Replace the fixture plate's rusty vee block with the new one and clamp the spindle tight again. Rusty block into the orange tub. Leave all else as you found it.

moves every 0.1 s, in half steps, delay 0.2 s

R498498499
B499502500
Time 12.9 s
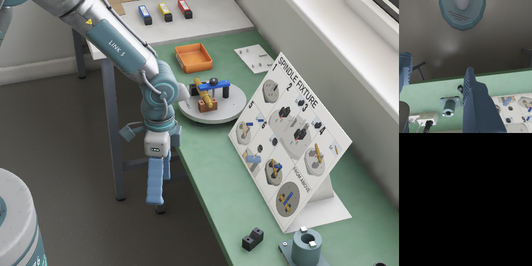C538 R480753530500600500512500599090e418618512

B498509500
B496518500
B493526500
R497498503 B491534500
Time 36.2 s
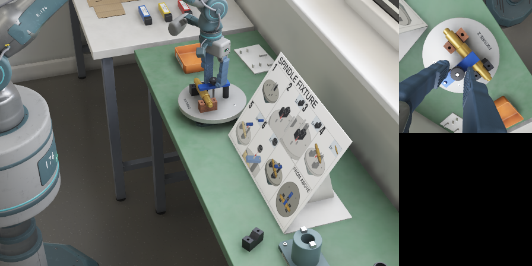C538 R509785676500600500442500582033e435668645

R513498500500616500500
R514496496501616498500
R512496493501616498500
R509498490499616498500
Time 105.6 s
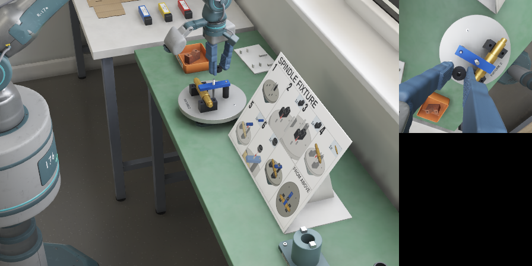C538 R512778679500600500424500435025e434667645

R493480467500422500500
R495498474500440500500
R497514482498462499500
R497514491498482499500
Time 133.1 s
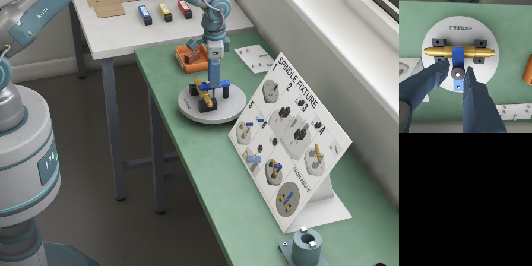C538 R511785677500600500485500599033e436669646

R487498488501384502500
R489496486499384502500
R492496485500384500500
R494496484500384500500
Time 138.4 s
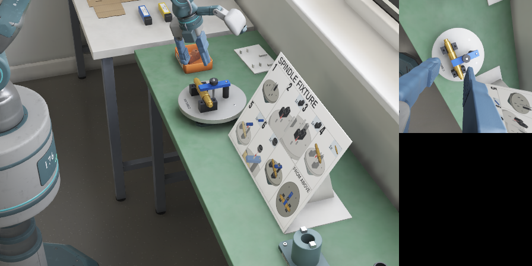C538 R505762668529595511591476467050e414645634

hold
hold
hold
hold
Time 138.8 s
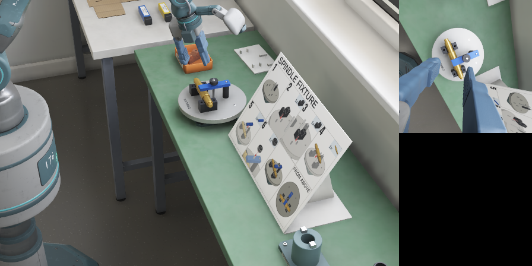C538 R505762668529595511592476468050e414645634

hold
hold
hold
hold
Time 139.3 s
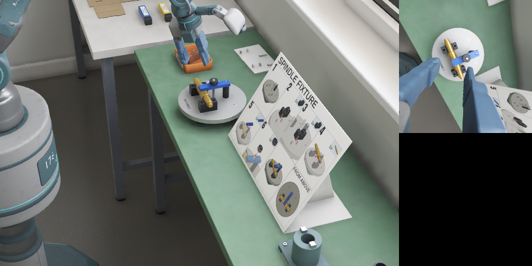C538 R505762668529595511592476468050e414645634

done
